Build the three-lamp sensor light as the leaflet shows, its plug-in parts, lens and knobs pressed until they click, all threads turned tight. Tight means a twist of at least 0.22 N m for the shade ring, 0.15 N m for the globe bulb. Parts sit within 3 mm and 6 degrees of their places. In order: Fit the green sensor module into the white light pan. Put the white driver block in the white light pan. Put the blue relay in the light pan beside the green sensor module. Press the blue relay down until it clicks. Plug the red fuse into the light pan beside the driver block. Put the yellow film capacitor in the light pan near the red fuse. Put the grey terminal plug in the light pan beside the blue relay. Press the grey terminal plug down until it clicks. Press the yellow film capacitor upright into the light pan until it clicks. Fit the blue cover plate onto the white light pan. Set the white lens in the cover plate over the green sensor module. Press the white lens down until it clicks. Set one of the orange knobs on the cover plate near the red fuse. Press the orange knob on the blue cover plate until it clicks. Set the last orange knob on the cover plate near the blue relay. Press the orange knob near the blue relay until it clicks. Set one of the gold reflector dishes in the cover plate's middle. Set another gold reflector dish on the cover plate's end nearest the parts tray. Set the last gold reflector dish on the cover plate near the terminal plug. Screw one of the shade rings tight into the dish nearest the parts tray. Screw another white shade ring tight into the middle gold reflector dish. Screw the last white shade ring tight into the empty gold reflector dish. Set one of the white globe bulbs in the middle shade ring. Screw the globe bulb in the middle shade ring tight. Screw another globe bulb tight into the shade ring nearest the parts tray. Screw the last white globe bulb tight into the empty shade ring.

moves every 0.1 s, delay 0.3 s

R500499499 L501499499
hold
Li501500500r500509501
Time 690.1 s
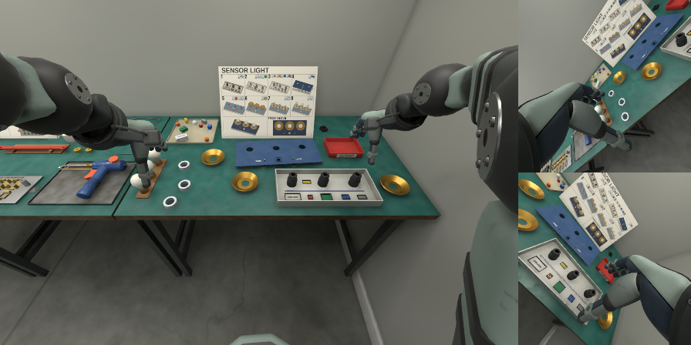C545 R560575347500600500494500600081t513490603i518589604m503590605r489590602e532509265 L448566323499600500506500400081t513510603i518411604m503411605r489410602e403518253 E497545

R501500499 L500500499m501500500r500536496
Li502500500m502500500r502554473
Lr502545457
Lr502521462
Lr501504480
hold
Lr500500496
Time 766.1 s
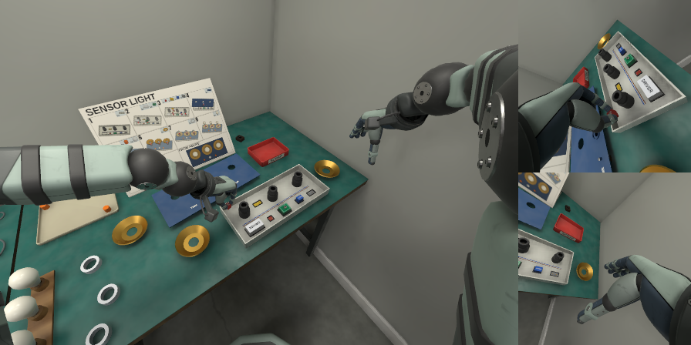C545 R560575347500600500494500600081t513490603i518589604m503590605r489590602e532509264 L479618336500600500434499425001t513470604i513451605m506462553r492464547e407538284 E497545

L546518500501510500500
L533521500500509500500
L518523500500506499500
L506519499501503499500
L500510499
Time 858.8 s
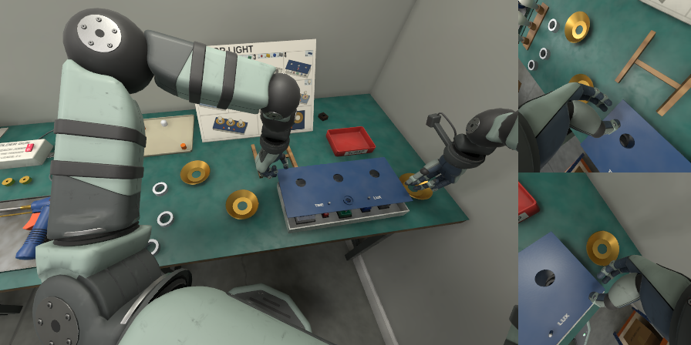C554 R600613324445583492582556512026t513520604i520558605m505559605r492534556e568525271 L511613336555583508582444512026t513480604i520441605m505441605r492466555e453529317 E522554

R502512496 L500511498
R501511497 L500510498
R500511498 L500511498
R499509499 L501510499
R497507499 L501507500
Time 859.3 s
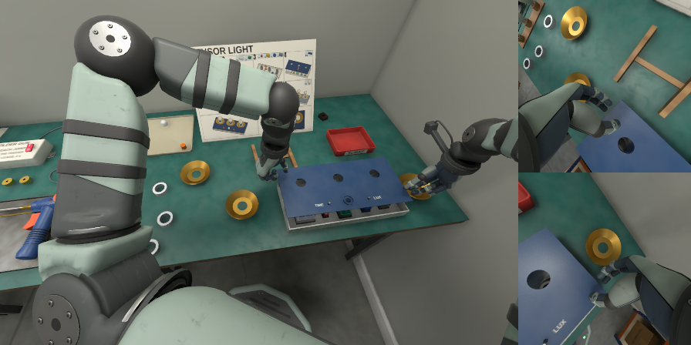C554 R601618323445583492582556512026t513520604i520558605m505559605r492534556e568526271 L511618335555583508582444512026t513480604i520441605m505441605r492466555e454531318 E522554

R495504499 L504504500
R492501498 L507501500
R491499498 L508500500
R491499498 L508499500
R493500498 L506499500
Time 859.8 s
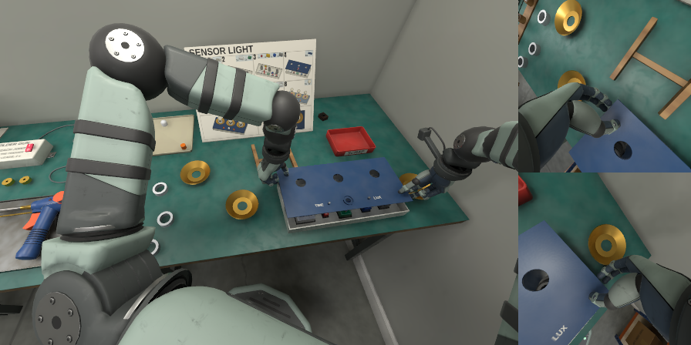C554 R600622322445583492582556512026t513520604i520558605m505559605r492534556e568528273 L513622335555583508582444512026t513480604i520441605m505441605r492466555e455534320 E522554

hold
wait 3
Ri500499500 Lt500499500m500502499
Rt500503500i500495500m500496500 Lt500496500i500503500m500505499
Rt500504500 Li500504500m500505500
Ri500495500m500496500 Lt500496500m500504500
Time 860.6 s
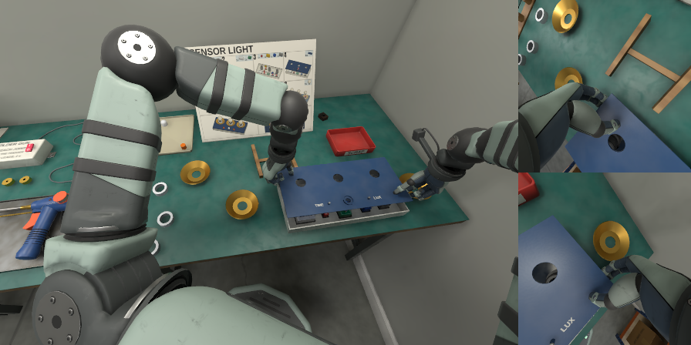C554 R597622322445583492582556512026t513520604i520558605m505559605r492534556e566527273 L516622336555583508582444512026t513480604i520441605m505441605r492466555e459534320 E522554

Rt500503500i500499500m500496500 Lt500497500i500504500m500504500
Rt500503500m500496500 Lt500497500i500499500m500505500
Rt500498500m500496500 Lt500497500
Rm500496500 Lt500502500m500504500
Rm500496500 Lt500499500i499501500m500501500
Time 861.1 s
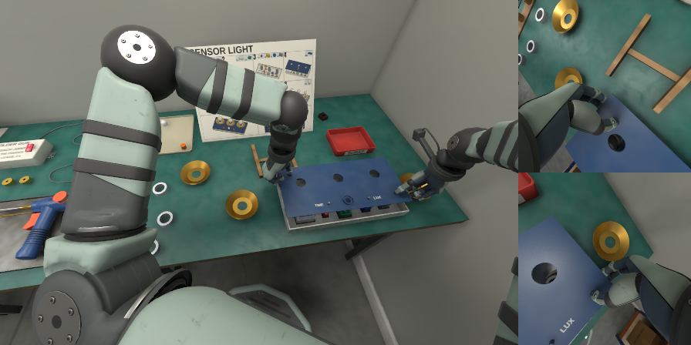C554 R597622322445583492582556512018t513524604i520555606m505554605r492534556e566527273 L516622336555583508582444512016t513475604i520445605m505448605r492466555e459534320 E522554

Rm500495500 Lt500492498i499505499m500503498r500500499
Ri500500499m500495500 Lt501485496i499508499m499506497r500500497
Rt500505499i499496499m500499499r500500499 Lt501484495i499508498m499508496
Rt501511498i499494499m500497498r500500497 Li499509498m499509496
Rt502517495i499491498m499494496 Lr500500498
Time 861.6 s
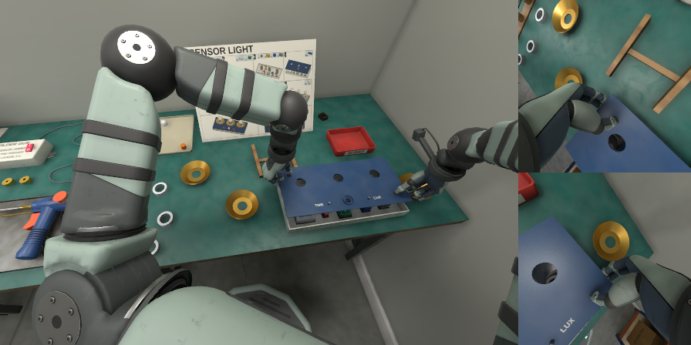C554 R597622322445583492582556512018t513522604i520555606m505548605r492534556e566527273 L516622336555583508582444512012t513473604i520445605m505451605r492466555e459534320 E522554

R499499499m499493496 Lr500500498
Ri499490497m499492496r500500498 L500500499r500500498
R499499499500499499500r500500498
R499493497t501511497r500500498 L500494496r500500498
R499487495r500500498 L500487493
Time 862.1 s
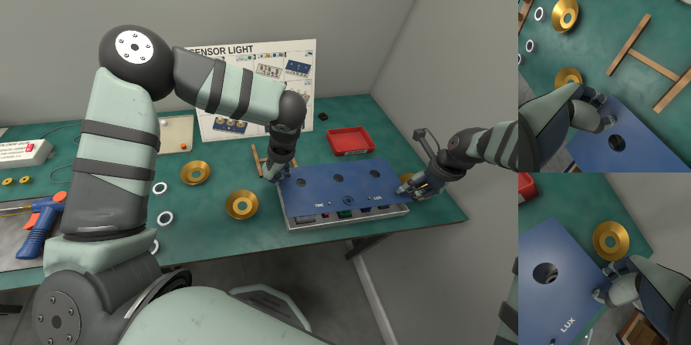C554 R597622322444583492582556512011t513527603i520554605m505548605r492534553e566527273 L516622336556582508582443512010t512471604i520446605m505451605r492466552e458534320 E522554

R500488489 L501488487500499501500
R500494484501499499500r500500498 L501495482r500499498
R500499488 L501499485
R499500495r500501498
hold
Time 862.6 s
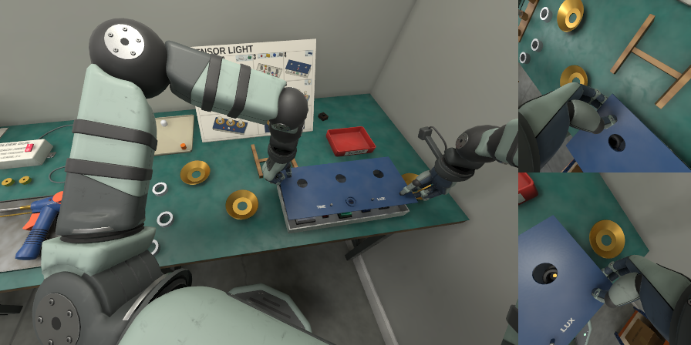C554 R597619319444582492582557512010t512527603i520553605m505547605r492534550e566524271 L516619333556582509581443513009t512471604i520446605m505451605r492466549e457532318 E522554

Lr500499499
hold
R498501500499499499500r500501499 L499502498499499501500
R499504501498498499500 L499505497498499501500
R499505502 L499506498498499501500
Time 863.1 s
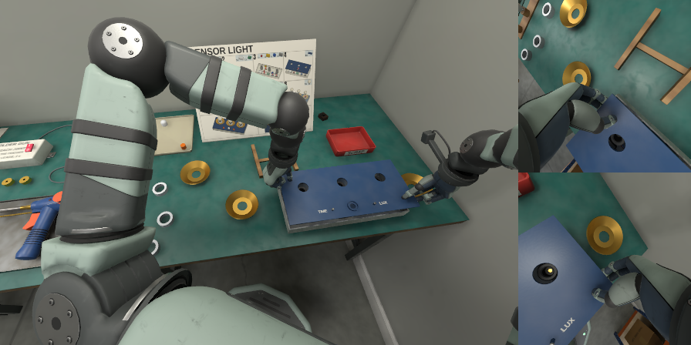C554 R597619317444582492581557513010t512528603i520553605m505547605r492535548e566523269 L516619330556582509581443513009t512471604i520446605m505451605r492465547e457532318 E522554

R499504501 L500504499
R498503500 L500503499
R498503499 L500503498
R498503499 L500503498
R499503499 L500503499
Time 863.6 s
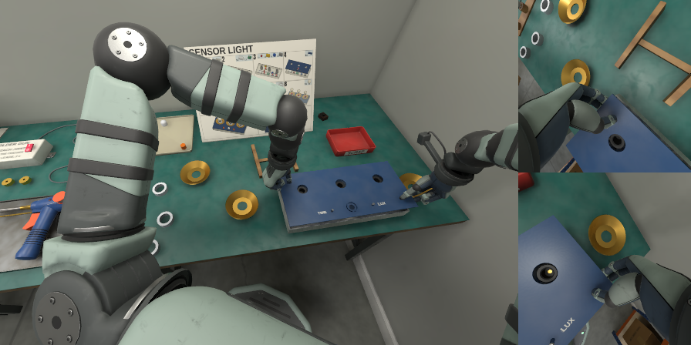C554 R597621317444582489581557513010t513527603i520552605m505547604r492536547e566525271 L516621330556582508581443515009t512470604i520446605m505451605r492464547e457533319 E522554

R499503499 L500503499
R499503499 L500503499
hold
hold
hold
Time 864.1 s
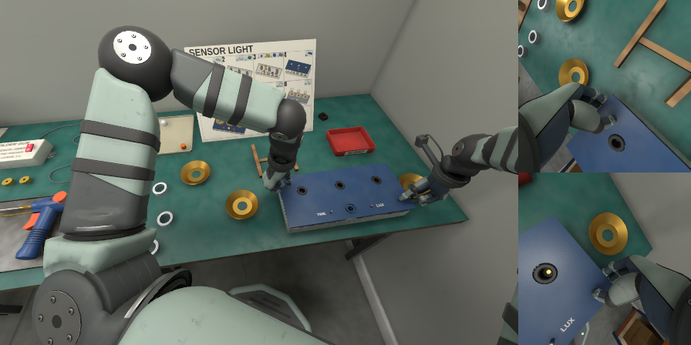C554 R597623317444582489581557513010t513527603i520552605m505547604r492536547e567526272 L516623330556582508581443515009t512470604i520446605m505451605r492464547e457534320 E522554

Rt500507498i499494498m500496498 Lt502493498i499505499m500505498
R499499500t500501500i500499500m500499500 L499499498t500499500i500501500m500501500
R500499500t500499500i500501500m500501500 L498499498t500501500i500499500m500499500
R501499500
R502499499t500499500i500501500 L497499499t500501500m500500499
R503499499t500498500m500501499 L496499499500500501500t500501500i500499500m500500499
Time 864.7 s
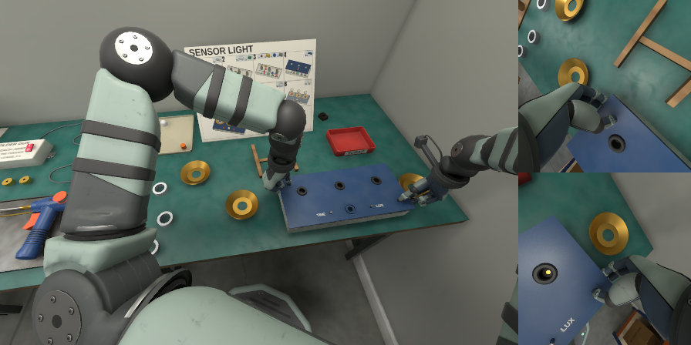C554 R597624318444582489581557513011t512527603i520553605m505548605r492536547e567526272 L516624330556582508581444515011t512471604i520445605m505450606r492464547e458535320 E522554

R503499499t500496500i500504500m500504499 L495500499t500505500i500496500m500497499
R503500499t500495501i500505500m500509500r500499503 L495500498t500507500i500494499m500492499r500501503
R503501499i500506500m500510500r500499504 L496501498i500494500m500491500r500502505
R502502499m501508500r500499504 L497503499i500494500m500493499r500502506
R501504500t500498500i500504500m501505499r500499505 L498504499i500499500r500501505
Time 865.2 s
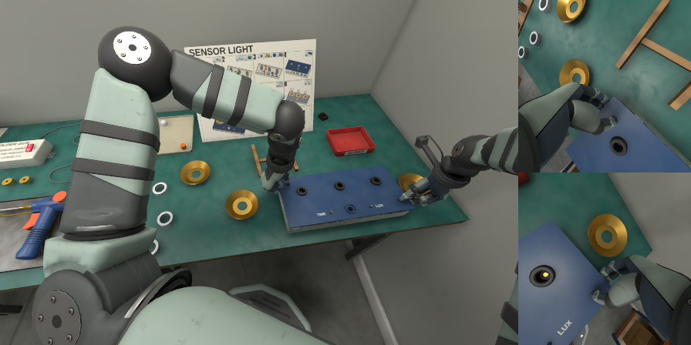C554 R599624318445583489581556513018t512524603i520557605m505553605r492536547e567527272 L515624330555583508582444515017t512474604i520443605m505446605r492464547e457535320 E522554

R501505500m501500500r500499504 L498505499t501501500i500502500m501500499r500500504
R501504499i500498500m500498500r500499503 L497504499t501501501i500503501m501502501
R502503499i500497500m500497500r500500502 L497503499i500503500m500503501
R502501500i500497500m500497500 L496501498i500503500
R503499500 L496500498
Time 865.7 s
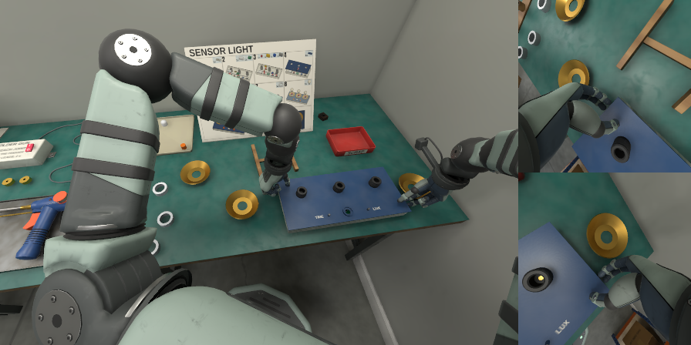C554 R600626318445583489581556513029t512520604i520562605m506562605r492534554e568528273 L513626329555583508582444515028t512479604i520438605m505438604r492466554e457536321 E522554

R503497499 L496498499i500501500
R503494499 L496494499
R498484499 L497482499
R492473498 L500470499
R487466497 L509465500
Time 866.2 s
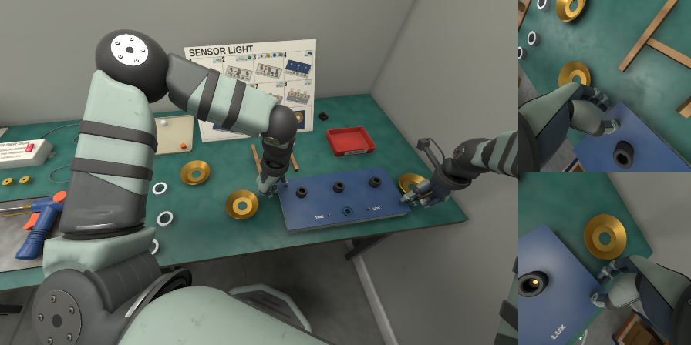C554 R602626318445583489582556513026t512520604i520559605m506559605r492534555e569529273 L512626329555583508582444515026t513480605i520442605m505441605r492466555e455536321 E522554

R487466497 L516468501
R493478498 L513481501
R498492499 L506493500
hold
hold
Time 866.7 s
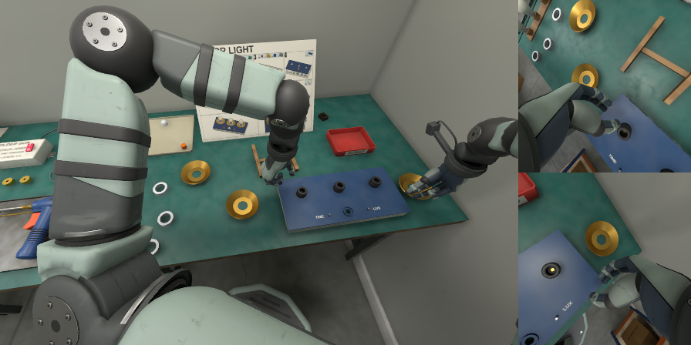C554 R598612318445583490582556514026t512520604i520559605m506558605r492534555e565521269 L516612330555583508582444515026t513480605i520442605m505441605r492466555e456529317 E522554

hold
R499499498 Lt500503500i500495501m500503498
Lt500513501i498485502m499514489
Lt500523500i496476500m499522473
Lt500526499i495476498m500517468
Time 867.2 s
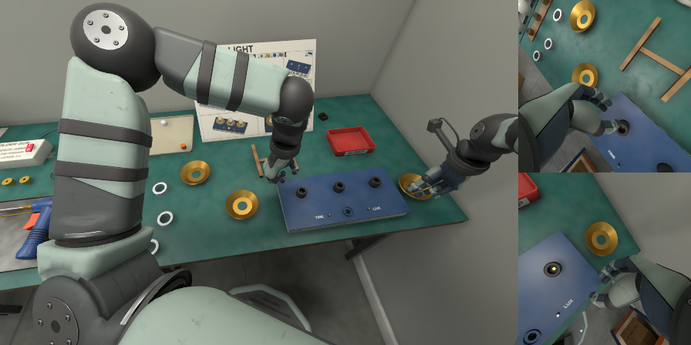C554 R597612318445583489581556513026t512520604i520559605m506558605r492534555e564520267 L516611330555583508582445515026t513480605i520441605m505441605r492466555e457528316 E522554

Lt500520498i494484497m501508473
Li496492498m501501483
hold
Lm500500495
L497500501500501500500t500494501i500501500
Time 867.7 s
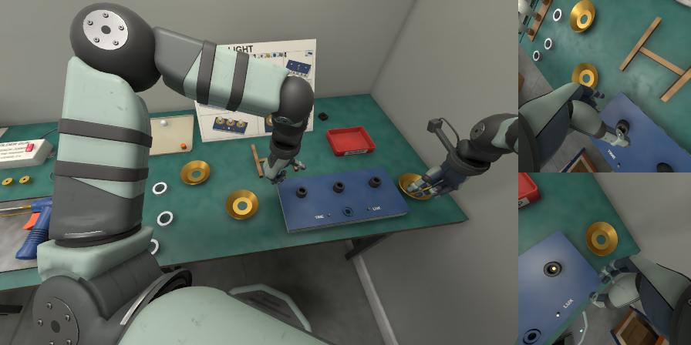C554 R597612318445583489581556513026t512520604i520559605m506558605r492534555e564520267 L516611330555583508582445515058t513508604i514412604m505463569r492466555e457528316 E522554

L488501508502506501500t500491501i500504501
L476502516504512503500t500488501i500508501e487501501
L465503524505518504500t500489500i500510501
L459504528506521504500t500489500i500511501
L456504530507522505500t500489500i500510500
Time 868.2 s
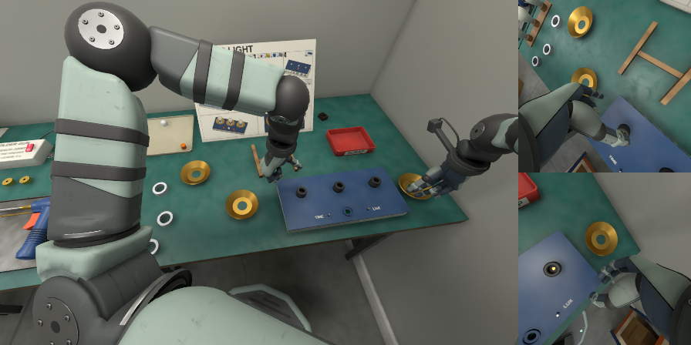C554 R597612318445583489581556513026t512520604i520559605m506558605r492534555e564520267 L513612332554584506583445509052t513503604i513414604m505463562r492466555e455528316 E522554

L456505530507523505500i500511500
L457504531507523505500t500493500i500511500
L457504531507523505500t500497500i500505500
L456504530507523505500i500505500
L457504530507523505500t500498500
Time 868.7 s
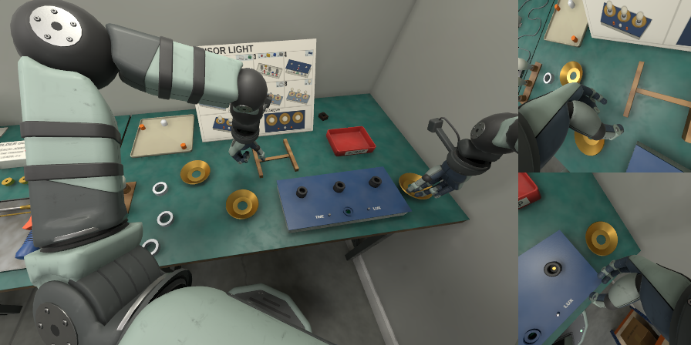C554 R597611318445583489581556513026t512520604i520559605m506558605r492534555e564520267 L491614347548588495583453471029t513488604i513431605m505463562r492466555e443527315 E522554

L457504530507523505500i500504500
L457504530507523505500t501492499i501509499m500500498r500500499e472511498
L457504529507523506500t500499500i500501500m500500501r500500501e472513497
L457504529507523506500m500500501
L457504529507523505500
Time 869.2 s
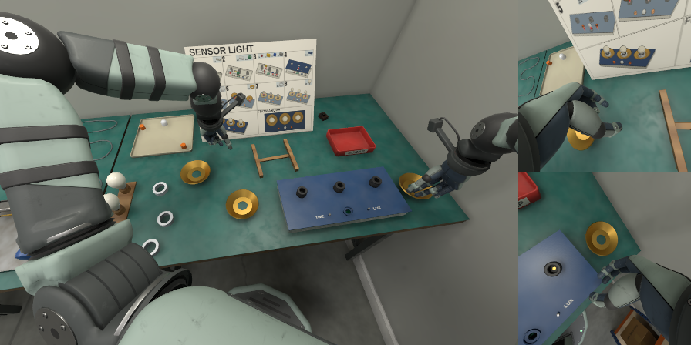C554 R597611318445583489581556513026t512520604i520559605m506558605r492534555e565520267 L468617364536592488566465434022t513485604i513438605m505463562r492466555e429529312 E522554

L457504529507523505500
L457503529507524505500
L457504529507524506500
L458504528507523506500
L458504528507523505500
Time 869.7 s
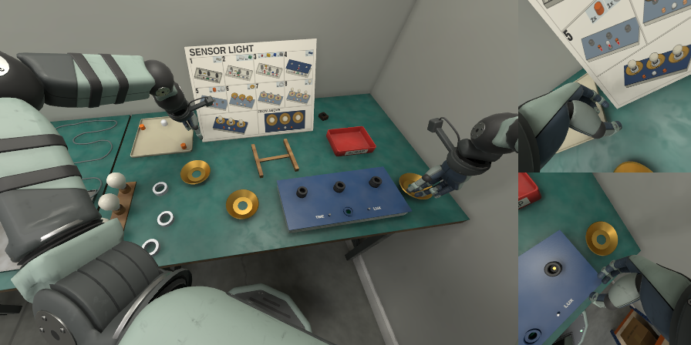C554 R597611318445583489582556513026t512520604i520559605m506558605r492534555e565520267 L445620380522597487535479409020t513484604i513438605m505463562r492466556e414536310 E522554

L458503528507523505500
L458504528507523505500
L459504527506522505500
L461504525506521505500
L470505520506518504500
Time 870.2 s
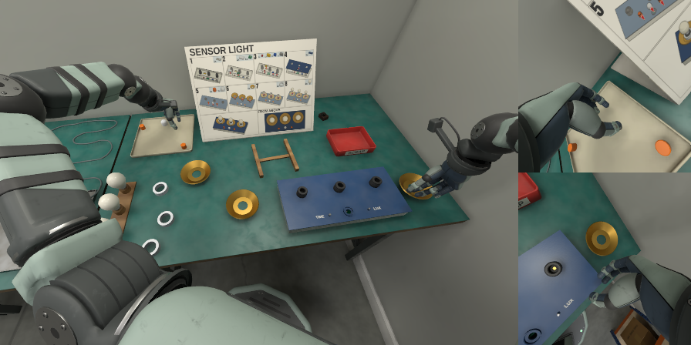C554 R597611318445583489582556513026t512520604i520559605m506558605r492534555e565520267 L422622396509599492495492400020t513484604i513438605m505463562r492466556e408544310 E522554

L478507514505514504500
L488504506503508502500
hold
L501498498501500500500
hold
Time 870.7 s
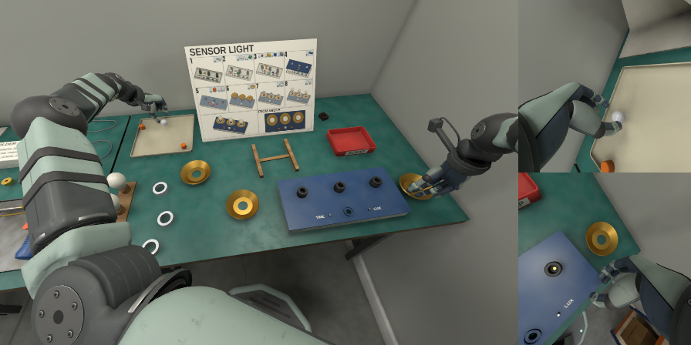C554 R598611317445583489582556513026t512520604i520559605m506558605r492534555e565520267 L405626407500600499464499407020t513484604i513438605m505463562r492466556e411557317 E522554

hold
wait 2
L501498498
L502498497
hold
hold
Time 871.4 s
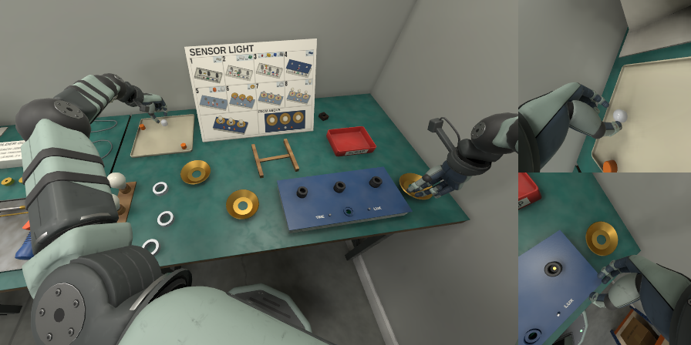C554 R598611317445583489582556513026t512520604i520559605m506558605r492534555e565520267 L405626408500600500463500407020t513484604i513438605m505463562r492466556e411559318 E522554

hold
L501504498
L501511498
L501513498
L501511498
L501505498
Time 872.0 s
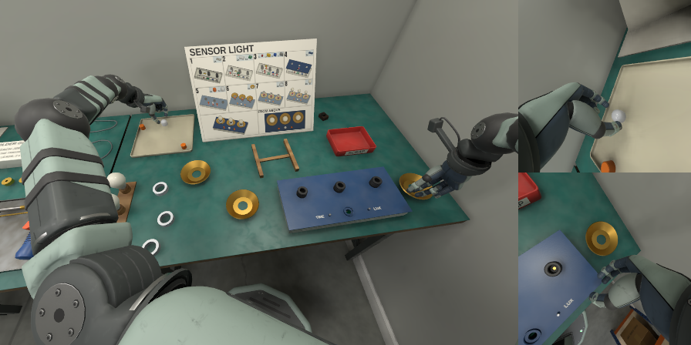C554 R597611317445583489582556513026t512520604i520559605m506558605r492534555e565520267 L405628407500600500463500407020t513484604i513438605m505463562r492466556e411559318 E522554

hold
hold
hold
L500500498t500496500i500503500
L500501499t500495500i500505500
Lt500495500
